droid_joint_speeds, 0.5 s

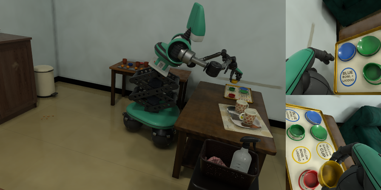R joints 101 18 -76 87 51 -66 36, 662 69 630, 0 0 -100, 84 54 0, 52, tips 16 14 124, 24 80 126, 7 81 126, -10 42 58, -22 41 52. L joints 56 37 -10 103 25 -86 26, 674 333 630, 1 2 -100, -97 -23 -1, 96, tips 15 9 124, 24 -103 125, 6 -103 125, -10 -40 66, -21 -39 59. Torso joints 14. Base. Camera 194 -1912 1183, -16 91 -38, 98 20 8

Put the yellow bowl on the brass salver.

[-0.01, -0.63, -0.07, -0.87, 0.08, 0.32, -0.38, 0.62, 0.000, 0.000, 0.000, 0.000, 0.000, 0.000, 0.000, 0.000, 0.000, 0.000, 0.000, 0.000, 0.000, 0.000, 0.000, -0.65, 0.25, 0.56, 0.44, 0.32, 0.06, -0.14, 0.00, 0.000, 0.000, 0.000, 0.000, 0.000, 0.000, 0.000, 0.000, 0.000, 0.000, 0.000, 0.000, 0.000, 0.000, 0.000, 0.000, 0.000, 0.000, 0.000]
